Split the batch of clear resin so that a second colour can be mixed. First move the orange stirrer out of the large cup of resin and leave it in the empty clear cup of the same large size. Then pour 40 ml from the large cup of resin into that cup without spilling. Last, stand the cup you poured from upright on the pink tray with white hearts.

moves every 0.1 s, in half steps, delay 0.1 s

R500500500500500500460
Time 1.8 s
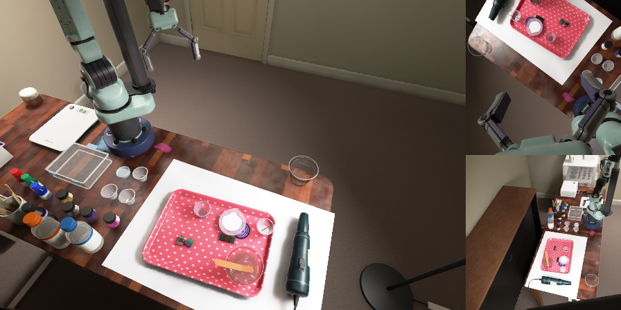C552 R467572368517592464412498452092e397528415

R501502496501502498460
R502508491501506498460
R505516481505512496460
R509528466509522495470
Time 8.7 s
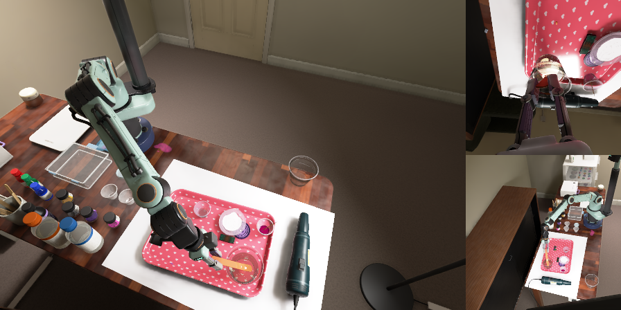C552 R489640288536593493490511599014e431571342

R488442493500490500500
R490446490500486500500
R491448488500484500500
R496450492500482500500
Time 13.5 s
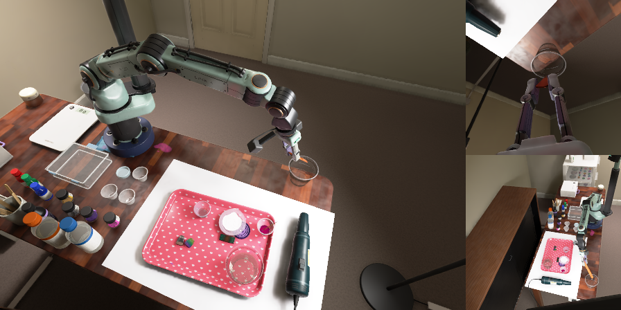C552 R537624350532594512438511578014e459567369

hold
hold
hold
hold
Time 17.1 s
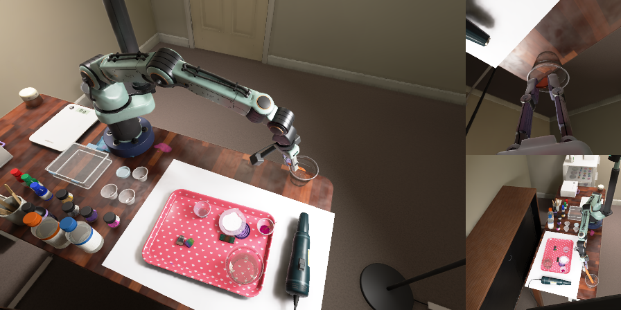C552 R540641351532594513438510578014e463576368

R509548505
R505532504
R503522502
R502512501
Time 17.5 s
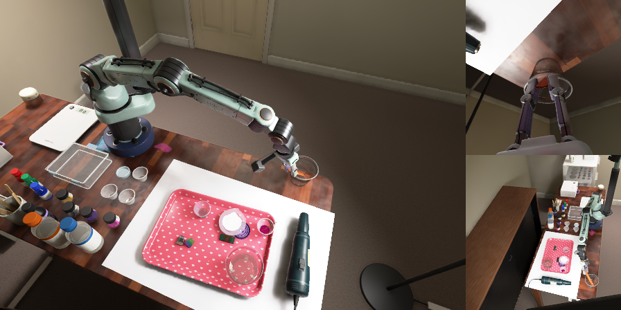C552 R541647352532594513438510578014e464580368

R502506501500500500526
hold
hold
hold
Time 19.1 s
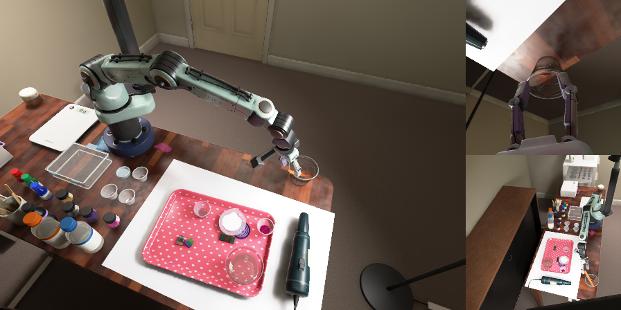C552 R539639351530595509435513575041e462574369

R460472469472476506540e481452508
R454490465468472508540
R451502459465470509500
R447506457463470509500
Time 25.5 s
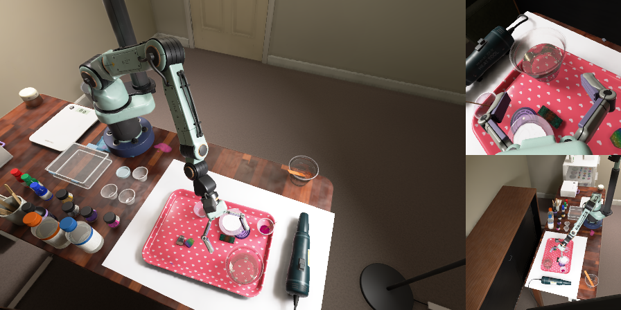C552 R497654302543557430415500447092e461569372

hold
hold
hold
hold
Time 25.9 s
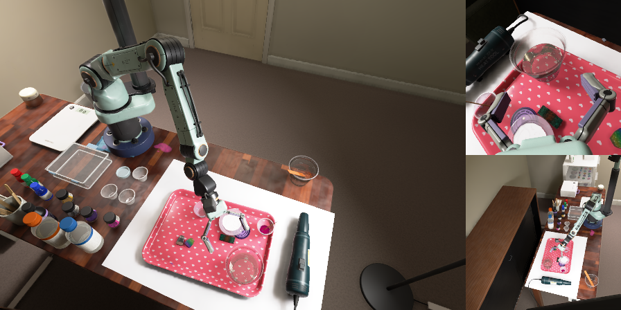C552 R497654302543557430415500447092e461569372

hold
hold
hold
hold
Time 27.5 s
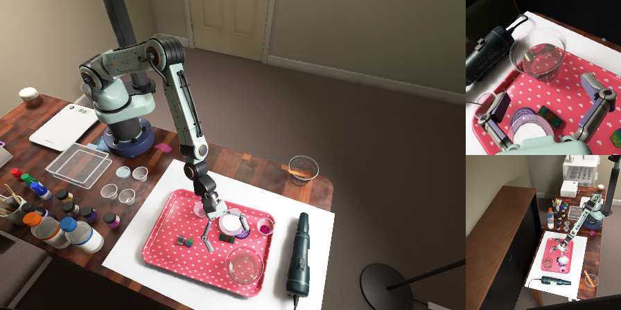C552 R497654302543557430415500447092e461569372

hold
hold
hold
hold
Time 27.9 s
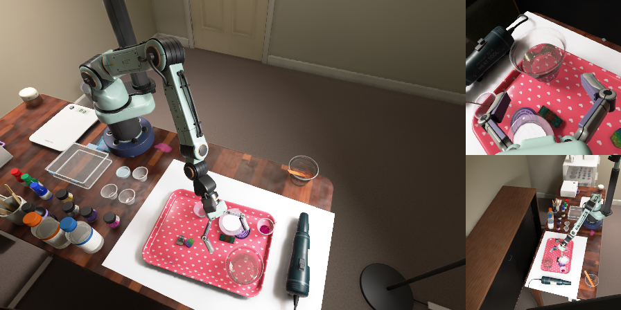C552 R497654302543557430415500447092e461569372

hold
hold
hold
hold
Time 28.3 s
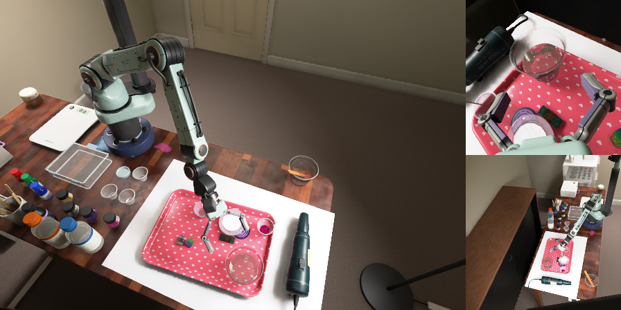C552 R497654302543557430415500447092e461569372

hold
hold
hold
hold
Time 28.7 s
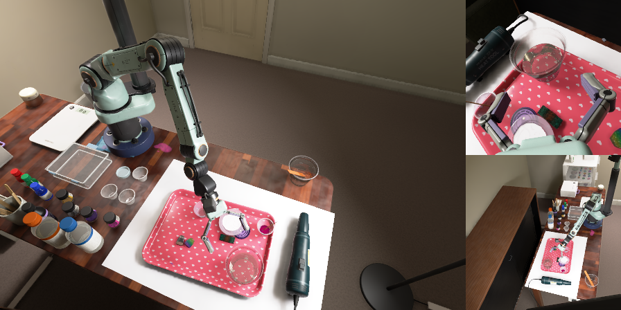C552 R497654302543557430415500447092e461569372

hold
hold
hold
hold
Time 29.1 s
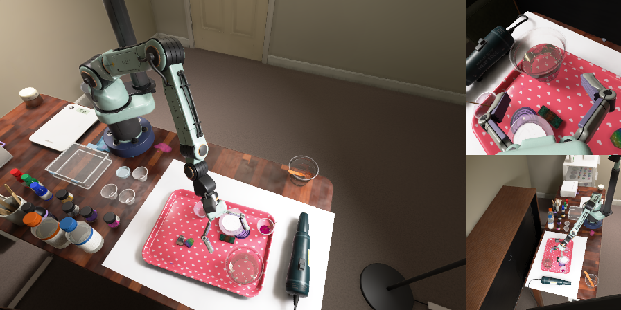C552 R497654302543557430415500447092e461569372

hold
hold
hold
hold
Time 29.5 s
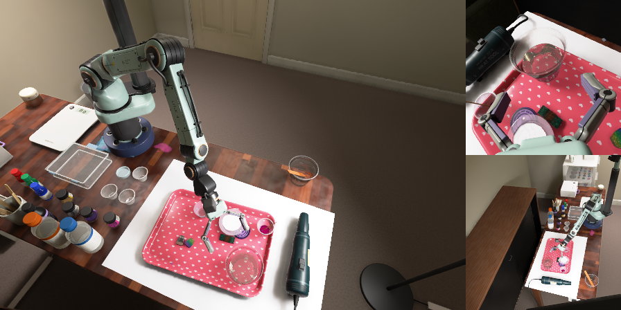C552 R497654302543557430415500447092e461569372

hold
hold
hold
hold
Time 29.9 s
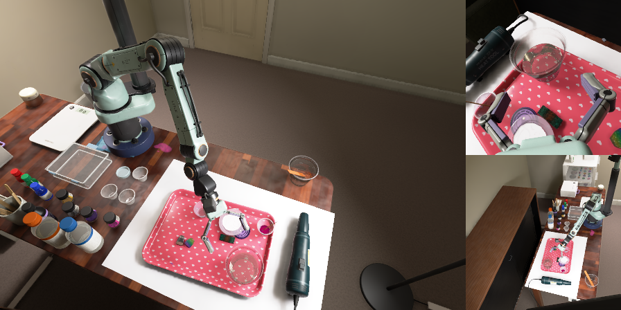C552 R497654302543557430415500447092e461569372

hold
hold
hold
hold
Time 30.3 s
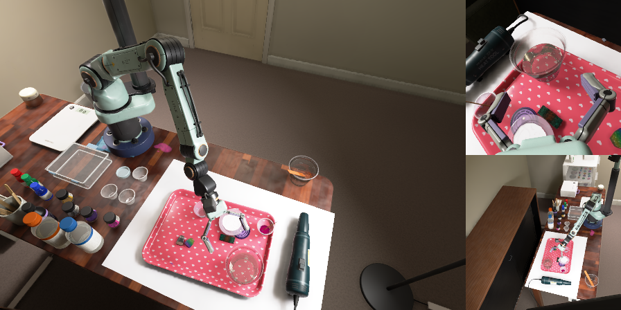C552 R497654302543557430415500447092e461569372

hold
hold
hold
hold
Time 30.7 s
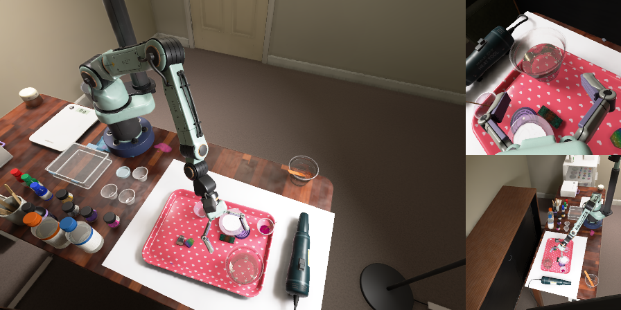C552 R497654302543557430415500447092e461569372

hold
hold
hold
hold
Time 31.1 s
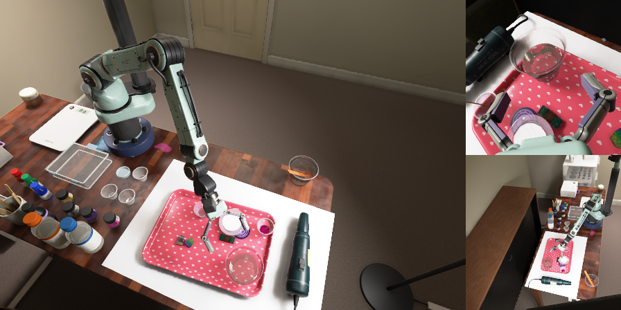C552 R497654302543557430415500447092e461569372

hold
hold
hold
hold
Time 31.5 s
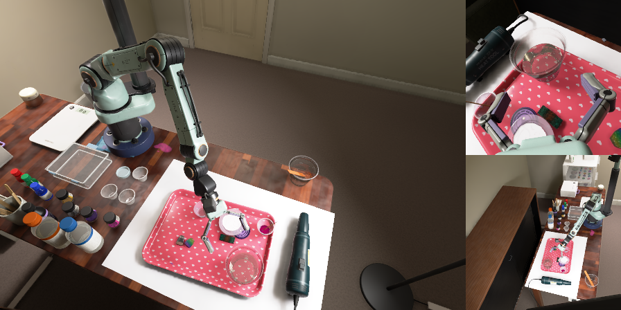C552 R497654302543557430415500447092e461569372

hold
hold
hold
hold
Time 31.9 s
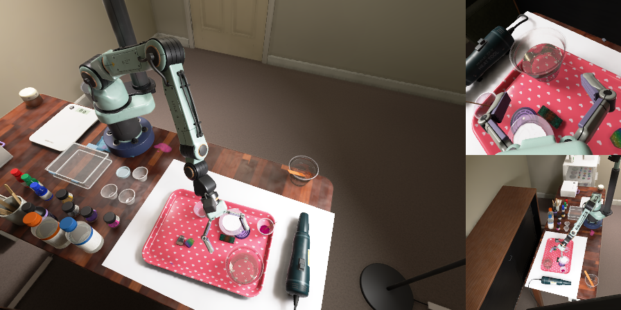C552 R497654302543557430415500447092e461569372

hold
hold
hold
hold
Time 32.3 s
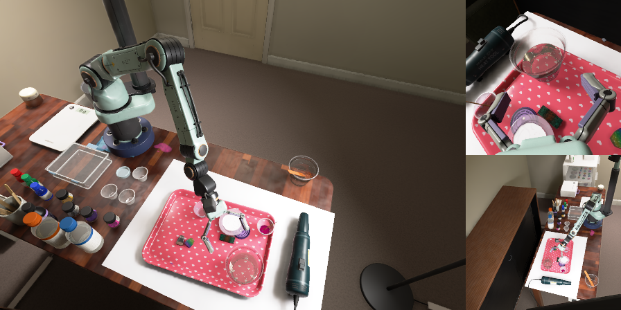C552 R497654302543557430415500447092e461569372

hold
hold
hold
hold
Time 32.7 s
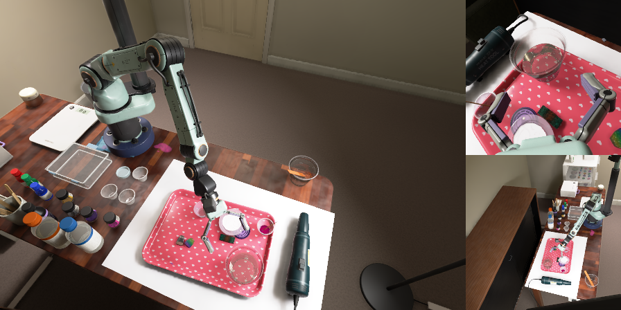C552 R497654302543557430415500447092e461569372

hold
hold
hold
hold
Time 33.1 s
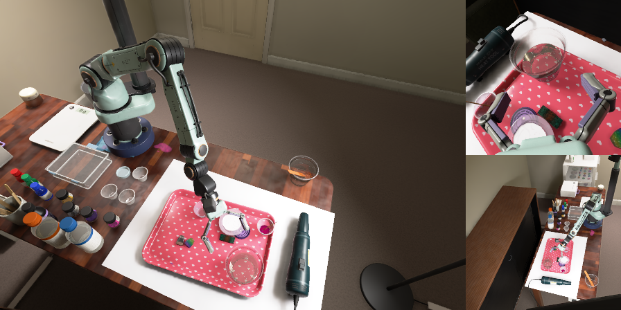C552 R497654302543557430415500447092e461569372

hold
hold
hold
hold
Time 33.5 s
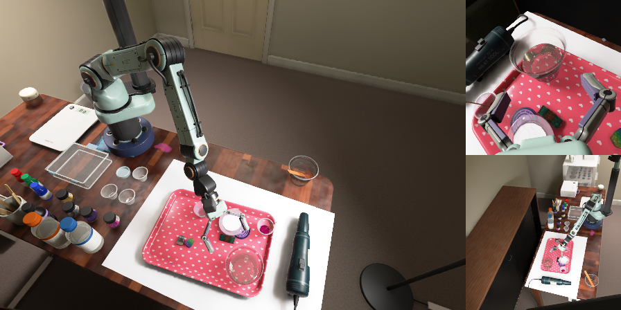C552 R497654302543557430415500447092e461569372

hold
hold
hold
R504504495
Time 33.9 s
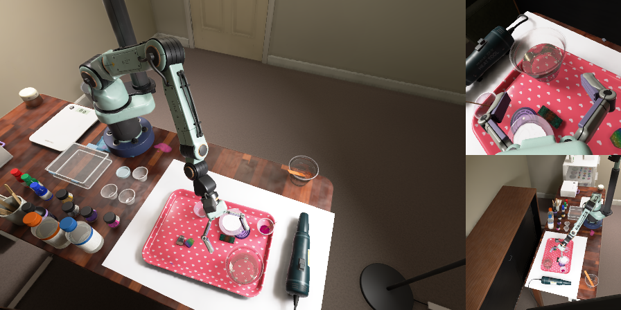C552 R497654302543557430415500447092e461569372

R506510489502500501500
R513520477505500504500
R521528466508500503500
R526538457509500505500
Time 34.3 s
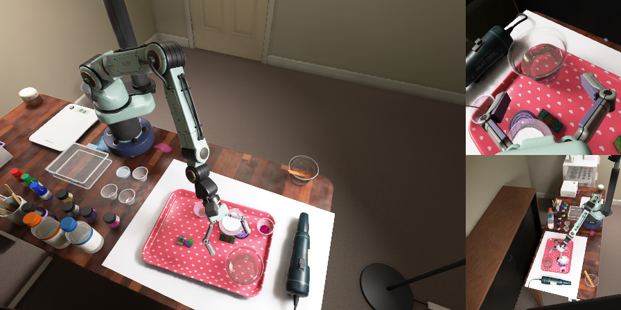C552 R499656299543559431415500447092e462572370

R528542454509500505500
R526540457508500506500
R521532463506500505500
R516524472
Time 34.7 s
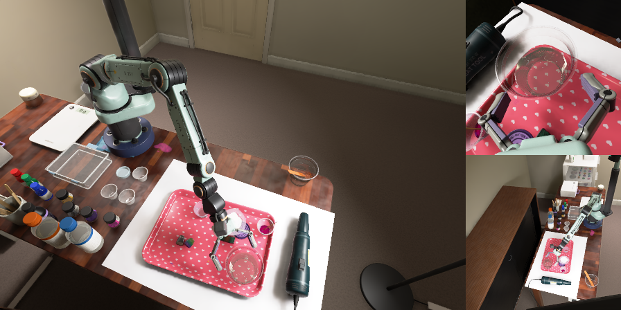C552 R503662292541563434415500447092e462580365

R512516481503500502500
hold
hold
hold
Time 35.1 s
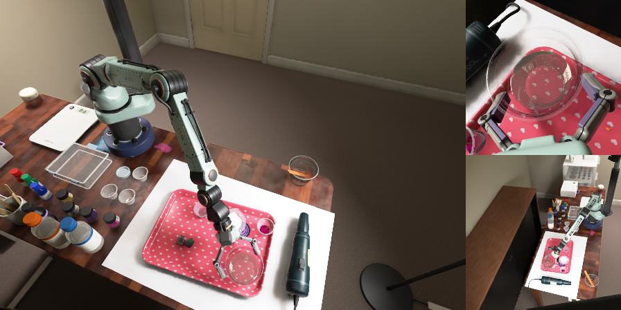C552 R504664290540564435415500447092e462583364

R500500500500500500476
hold
hold
hold
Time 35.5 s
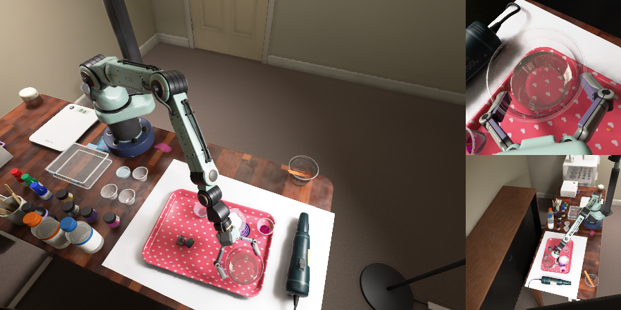C552 R504664290540564435415500447078e462583364

hold
R500502500
hold
R500502500500500500496
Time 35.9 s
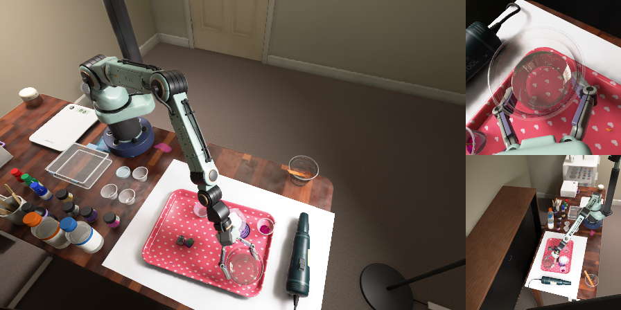C552 R504664290540564435415500447071e462583364

hold
hold
hold
hold
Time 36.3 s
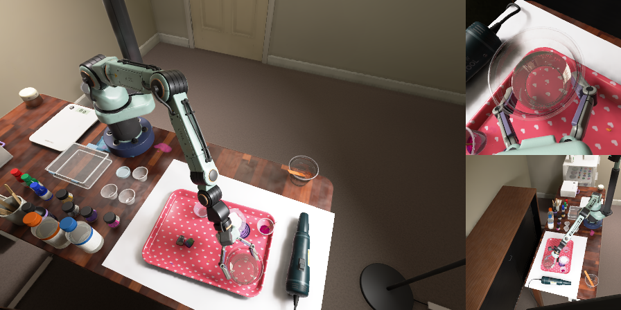C552 R504664290540564435415500448071e462583364

hold
R500494500
R500484500
R500462500
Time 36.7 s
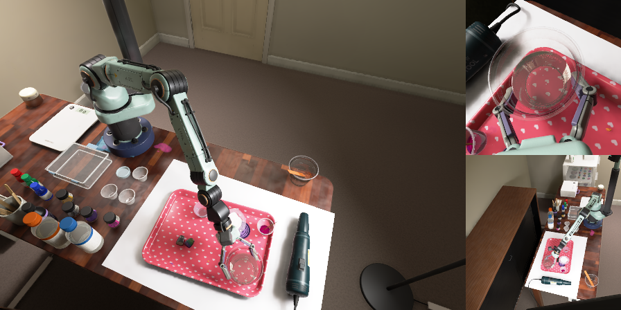C552 R504664290540564435415500448071e462582364

R502442501
R501428508
R504422518502498501500
R507428536503496502500
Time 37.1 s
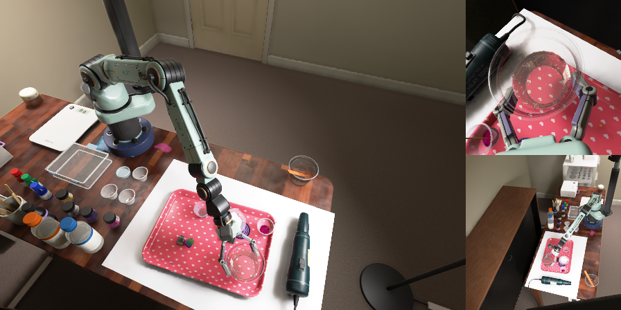C552 R505654291540565435415500447070e461574366

R514440557506494505500
R522458583508492506500
R527472602509490507500e496448550
R532484616510488510500
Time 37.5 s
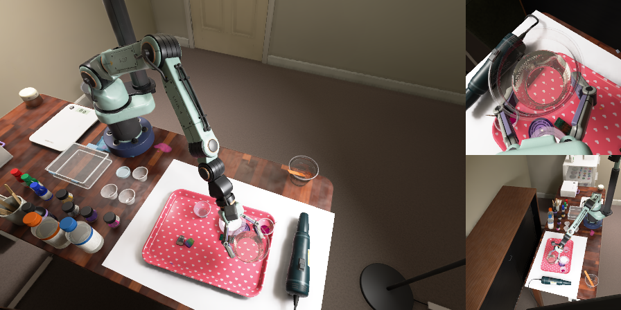C552 R507646302541568439417499444070e460565374

R534490623510486510500
R535492625511486511500
R535494625511486511500
R536492627511486511500
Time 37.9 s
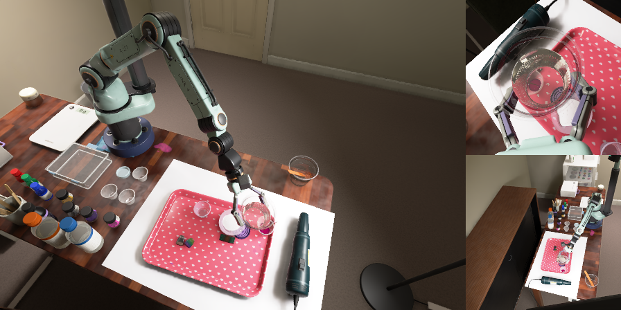C552 R513645322541574446422498438070e460559383

R536492627511486511500
R536492627511486511500
R536494627511486511500
R536494627511486511500
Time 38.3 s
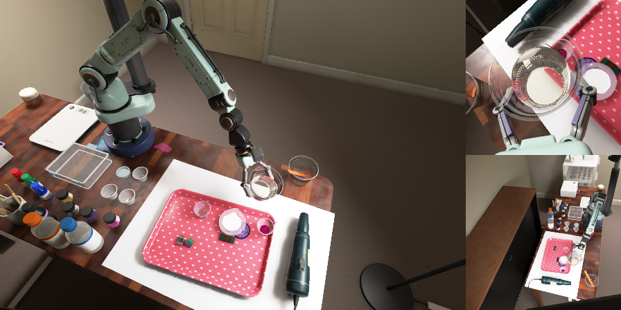C552 R519643344540580455427497431070e460555392

R535492625511486511500
R536492627513486510500
R536492624513486510500
R538494615511486511500
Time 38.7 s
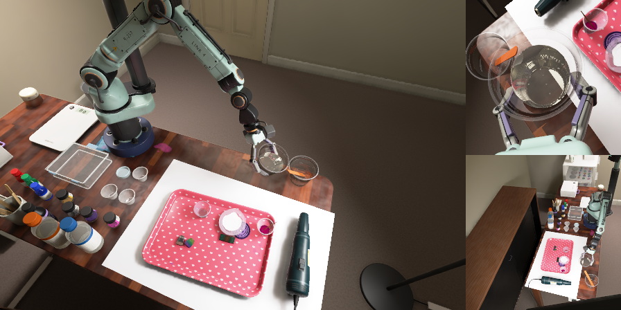C552 R524642362538585463432498426070e459554399

R538498598511486511500
R539506568511484511500
R540514536511484511500
R539520508511484511500
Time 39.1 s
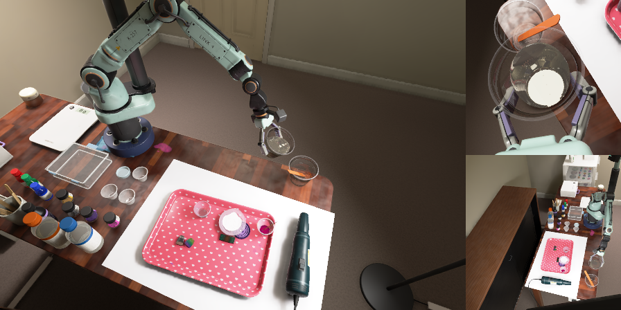C552 R531643375535589471439498421070e462556402

R538522487511486511500
R529518479509490507500
R521514483508492506500
R511508489
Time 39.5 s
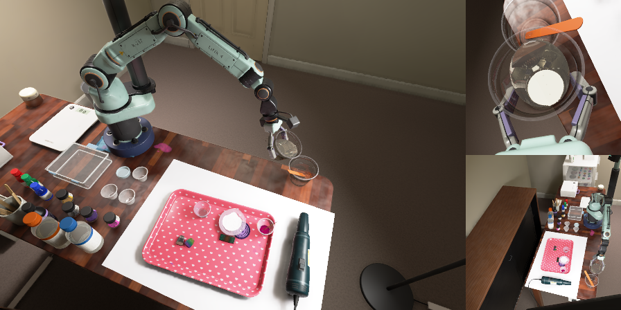C552 R536646372532592479444500417070e465562398

hold
hold
hold
hold
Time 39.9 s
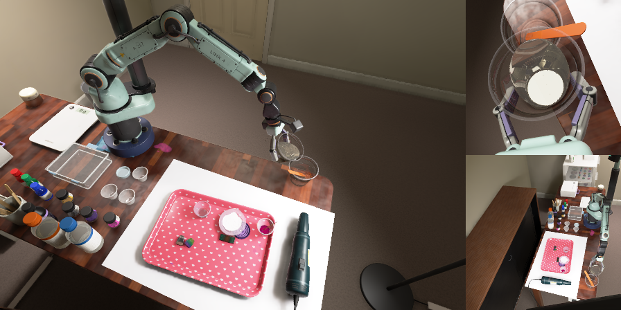C552 R537647372531593480445500416070e466563397

R500498500502500501500
R499498502504500505500
R499496502507500513500
R499496502511500519500
